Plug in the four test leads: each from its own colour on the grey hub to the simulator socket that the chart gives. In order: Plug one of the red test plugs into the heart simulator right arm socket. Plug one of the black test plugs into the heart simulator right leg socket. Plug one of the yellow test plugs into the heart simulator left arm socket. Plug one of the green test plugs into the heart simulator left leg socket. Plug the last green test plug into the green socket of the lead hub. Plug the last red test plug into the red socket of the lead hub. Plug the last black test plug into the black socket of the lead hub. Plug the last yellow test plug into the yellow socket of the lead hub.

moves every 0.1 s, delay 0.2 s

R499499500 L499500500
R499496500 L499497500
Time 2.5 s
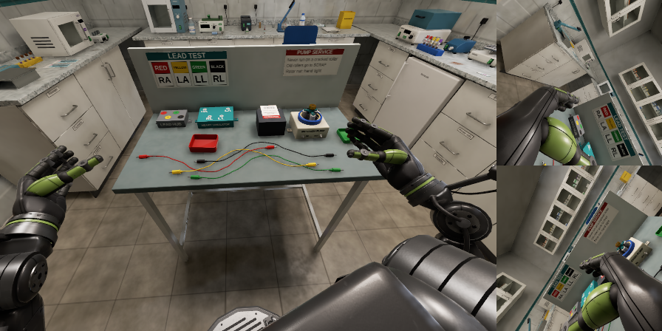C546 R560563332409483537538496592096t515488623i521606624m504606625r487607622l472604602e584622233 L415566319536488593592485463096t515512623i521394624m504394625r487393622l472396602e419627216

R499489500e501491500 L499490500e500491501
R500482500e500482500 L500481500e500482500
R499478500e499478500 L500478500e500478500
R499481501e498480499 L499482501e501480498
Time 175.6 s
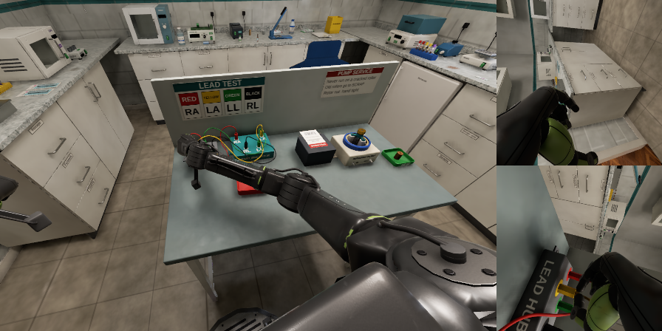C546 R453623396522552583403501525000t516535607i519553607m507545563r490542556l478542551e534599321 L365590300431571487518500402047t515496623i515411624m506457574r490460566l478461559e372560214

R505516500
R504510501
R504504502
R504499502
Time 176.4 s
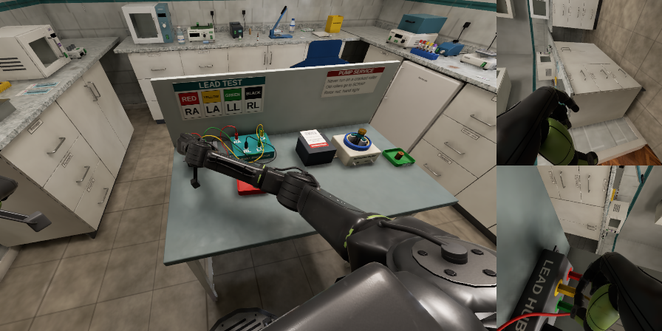C546 R453623395523553581403503525000t517537605i520548605m507545562r490543556l478542551e534598320 L365590300431571487518499402047t515496623i515411624m506457574r490460566l478461559e372560213

Rt503515492i503488492
R502499501t502511494i502493494m500500502r500500501l500499501
R501499500t501501499i500505499m500497504r500499504l501498503
R501499499t500492502i498515501m500499509r500498508l501498504
Rt500489503i498516502m500500506r500499505l501498507
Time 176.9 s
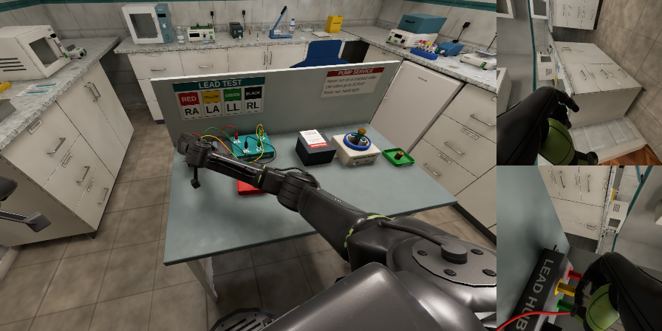C546 R453623395523553582403503525000t517539605i520548606m507545563r490543556l478542551e534598321 L365590300431571487518500402047t515496623i515411624m506457574r490460566l478461559e372560213

R501498499t500490503m499500506
R501498499t500496500m499500504r500500502
R502504502
R503512504r500500502l500500501
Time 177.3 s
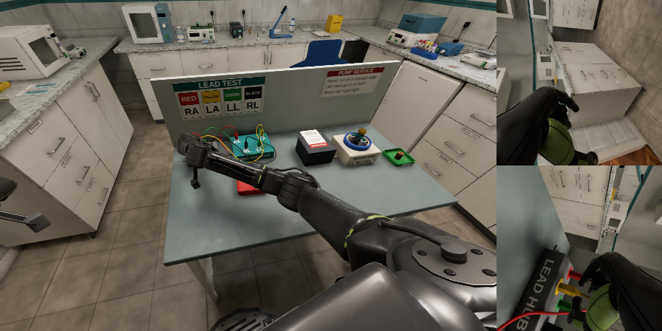C546 R453623395523553582403503526009t517529607i518564607m506543571r490541563l479539558e534598320 L365590299431571487518500402047t515496623i515411624m506457574r490460566l478461559e372560212

R502511503r500500502
R501504501
R501499500r500499501
hold
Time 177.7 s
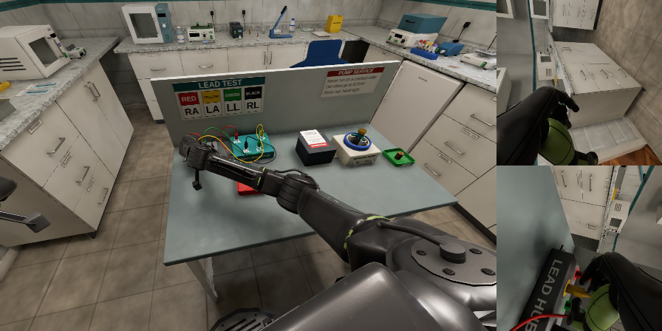C546 R454626396523553582403503526011t517529607i518566608m506543574r490541565l479539559e534599319 L365590299431571487518500402047t515496623i515411624m506457574r490460566l478461559e372560212

Rt500505500i500495500
hold
Ri500495500
Rt500499500i501495500
Rt500497500i501495500
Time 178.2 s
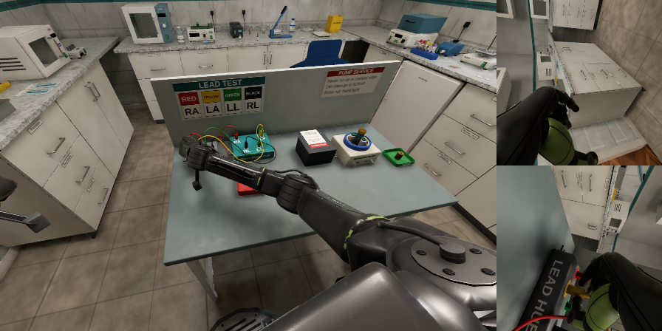C546 R453627396523553582403503526006t517532607i518562608m506543574r490540566l479539560e534599319 L365590299431571487518500402047t515496623i515411624m506457574r490460566l478461559e372560212

Ri501495500
Rt500504498i500496498r500500499l500501499
Rt501511495i501492494m500500497r500500497l501501498
Rt502516492i503488491l501500497
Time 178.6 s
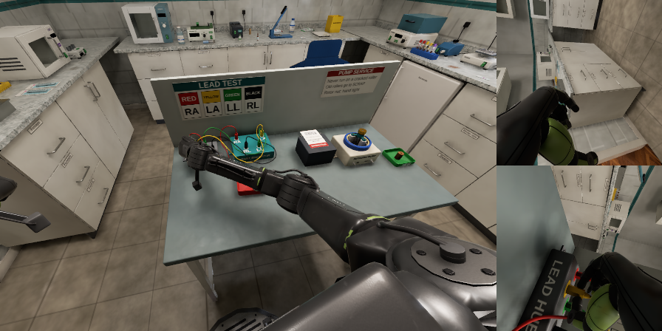C546 R453627396523553582403503525005t517530607i519558608m506543574r490540566l479539560e533599319 L365590299431571487518500402047t515496623i515411624m506457574r490460566l478461559e372560212

Rm500500497r500500497l501500497
Rt502515493i503486493m500500497r500500497
Rm500500497r500500497l500500498
Ri503486492m500500497r500500497l500500498
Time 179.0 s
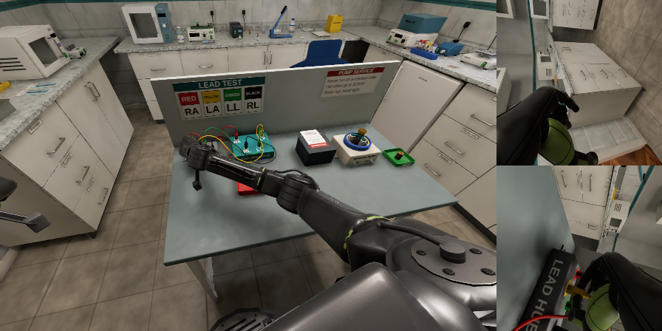C546 R453627396523553582403503526002t518533606i519557607m506543571r490540563l479539557e534599319 L365590299431571487518500402047t515496623i515411624m506457574r490460566l478461559e372560212

Rm500500497r500500497l500500498
hold
R502500500t502520487i504482487m500500497r500501498l500501498
R502502500t503525483i505478483
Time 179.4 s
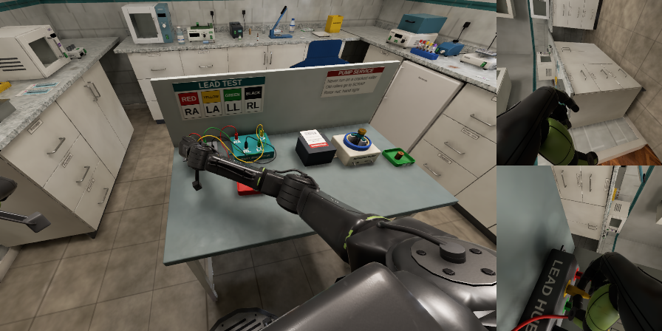C546 R453627396523553582403503526001t518533607i519556608m506543567r490540559l479539554e533599319 L365590299431571487518500402047t515496623i515411624m506457574r490460566l478461559e372560212

R502504500t503525482m500501498
R503505500t504527482i506476482r499501499l500501499
R503505500m500501499
R503503500
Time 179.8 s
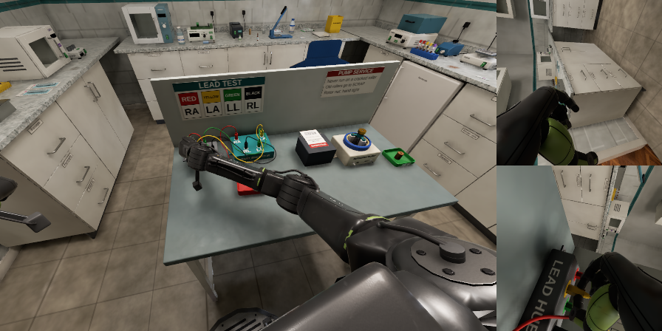C546 R453627396523552582403502525001t517534607i519557608m506544564r491541558l479540552e533599320 L365590300431571487518500402047t515496623i515411624m506457574r490460566l478461559e372560213

R502501500t505526481r500501499l500501499
R502498500
R502497500
hold
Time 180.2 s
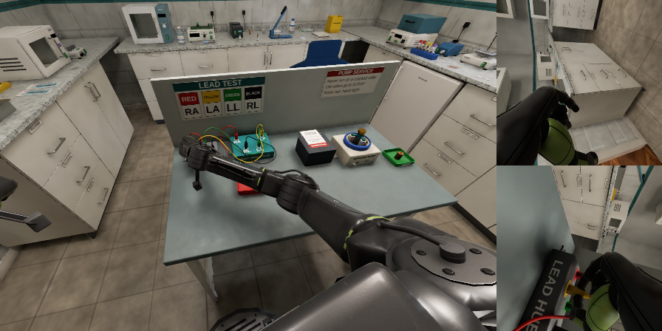C546 R453627396523553582403503525001t517534607i519557608m506545563r490542556l478542551e533599320 L365590300431571487518500402047t515496623i515411624m506457574r490460566l478461559e372560213

hold
Rt502517489i503484490r500501500
R501497500t500503499i500497499r500501500
Rt500498500i500501500r500499500
Rt499496500i499504500r500499500
Rt499492499i499508499m500500502r500499501l500499501
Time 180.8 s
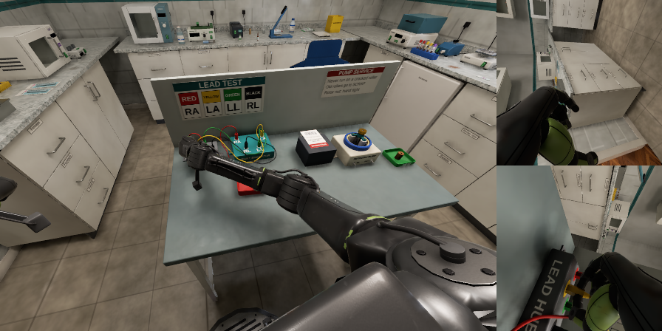C546 R453626396523553582403503526002t518534607i518557608m506545563r490543556l478542551e534599319 L365590299431571487518500402047t515496623i515411624m506457574r490460566l478461559e372560212

Rt499490501i498511499m500499506r500498503
Rt500496500i499507500m500498507r500499506l501498505
Rm500499507r500499504l501499503
Rt501502499m500500505r500500503l501499506
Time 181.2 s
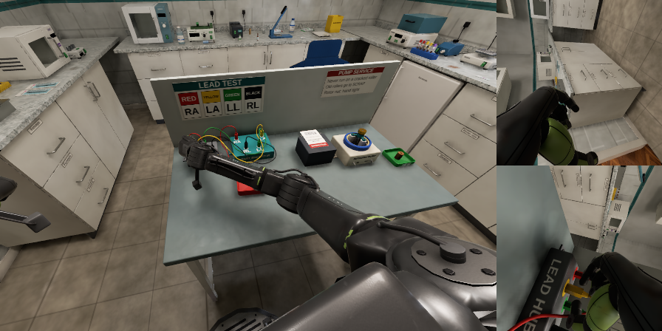C546 R453626396523553582403503526016t517524607i517567607m506544567r490540558l478541552e533599319 L365590299431571487518500402047t515496623i515411624m506457574r490460566l478461559e372560212

Ri500499500r500500502
Rm500501502r500500502l500499504
Rt500501500r500500502
R502497497r500500502
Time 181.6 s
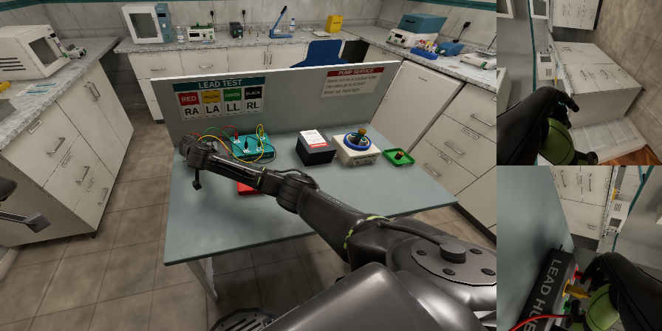C546 R453626396523553582403503526015t517526607i517568608m506543573r490540562l479540558e534599319 L365590299431571487518500402047t515496623i515411624m506457574r490460566l478461559e372560212

R501491492r500500502
R503483486
R508474481499498500500
R516467479498497500500e523493509
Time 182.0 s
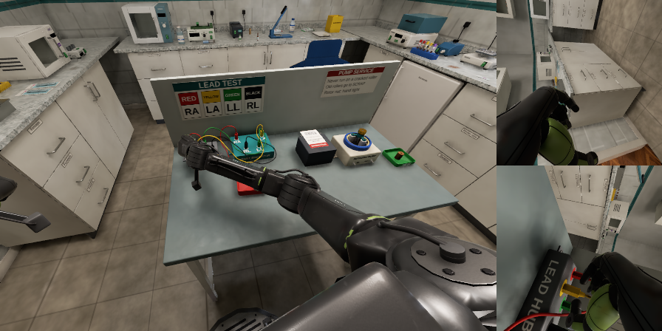C546 R453624394523553582403503525014t517526607i517568608m506544574r490540565l478539559e534599319 L365590299431571487518500402047t515496623i515411624m506457574r490460566l478461559e372560212

R528461481498496501500
R539457484497494501500
R549456488497493500500
R554458491497493500500t499491501i499509500
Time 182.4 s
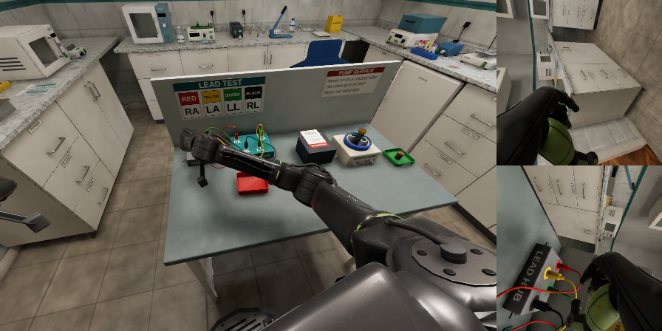C546 R461609386518555582402502520014t517526607i517568608m506544574r490540566l478539560e544597323 L365590299431571487518500402047t515496623i515411624m506457574r490460566l478461559e372560212

R558462492496492501500t498484508i498519512
R561465493496492501500t498482515i498519516
R563469493496491500500t498486514
R565474493495491500500t499492508
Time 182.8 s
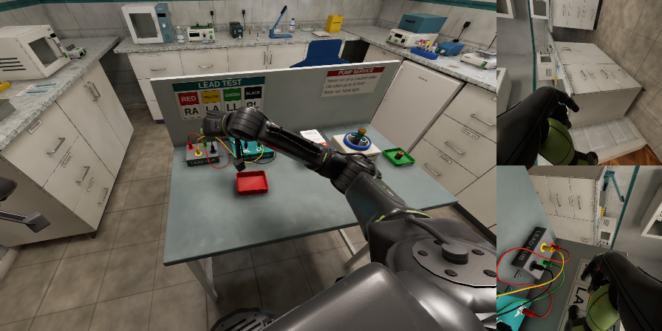C546 R484592381507559581400502508032t516515612i515582616m506544574r490540566l478539560e568589325 L365590299431571487518500402047t515496623i515411624m506457574r490460566l478461559e372560212

R567478493495491501500i500500501
R566480492495490501500
R564483492495491501500
R557485493496492501500
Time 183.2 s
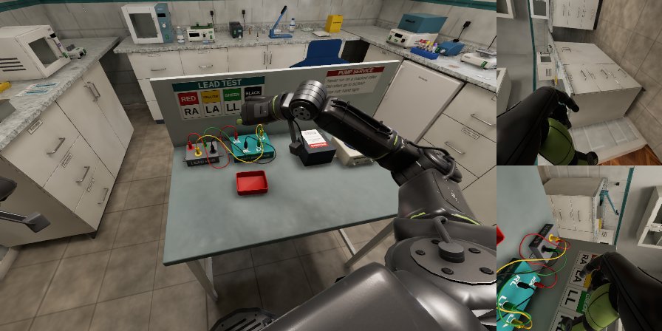C546 R510581378496563577400501494047t515504624i515589624m506544574r490540566l478539560e596576316 L365590299431571487518500402047t515496623i515411624m506457574r490460566l478461559e372560212

R545489495497494501500
R530493497498496501500
R514496499
R504498500
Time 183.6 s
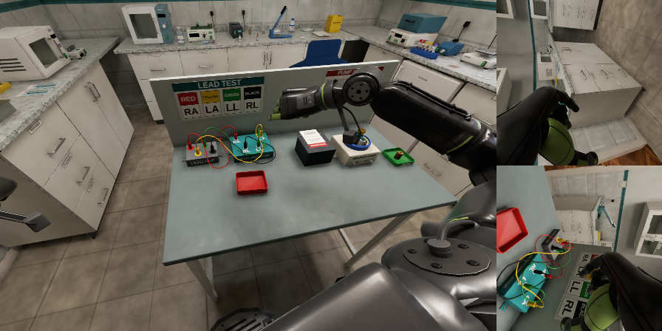C546 R531576375487567573402500483047t515504624i515589624m506544574r490540566l478539560e615560301 L365590300431571487518500402047t515496623i515411624m506457574r490460566l478461559e371560213

hold
hold
hold
hold
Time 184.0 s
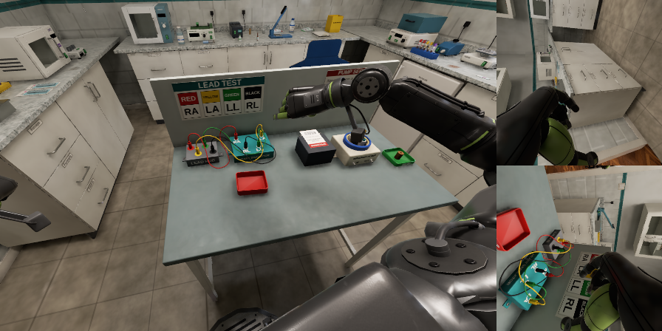C546 R534575375486567573402499482047t515504624i515589624m506544574r490540566l478539560e617557298 L365590300431571487518499402047t515496623i515411624m506457574r490460566l478461559e371560213

R500499498
hold
R500499498
hold
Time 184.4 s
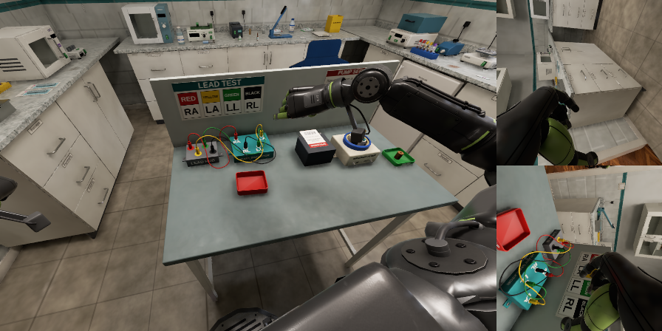C546 R534575375486567573402499482047t515504624i515589624m506544574r490540566l478539560e617557298 L365590300431571487518500402047t515496623i515411624m506457574r490460566l478461559e371560213

hold
hold
hold
hold
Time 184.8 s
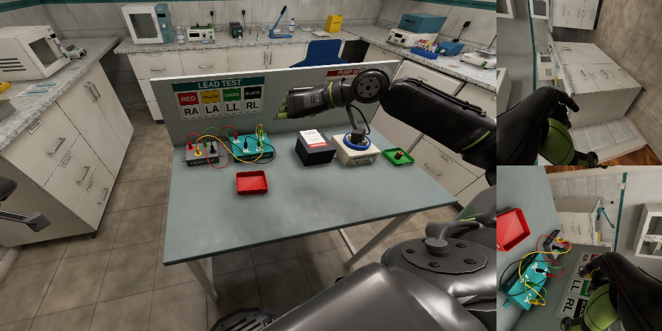C546 R534575375486567573402499482047t515504624i515589624m506544574r490540566l478539560e617557297 L365590300431571487518500402047t515496623i515411624m506457574r490460566l478461559e371560213

hold
hold
hold
hold
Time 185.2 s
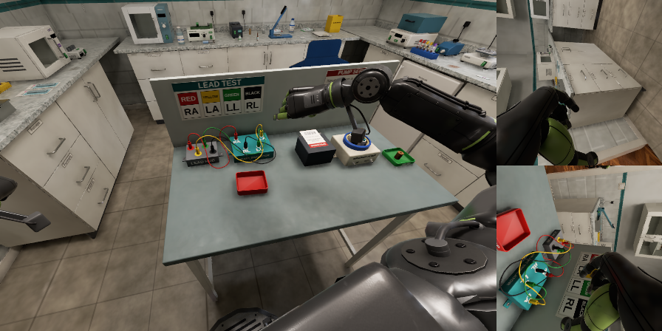C546 R534575375486567573402499482047t515504624i515589624m506544574r490540566l478539560e617557297 L365590300431571487518500402047t515496623i515411624m506457574r490460566l478461559e371560213

done
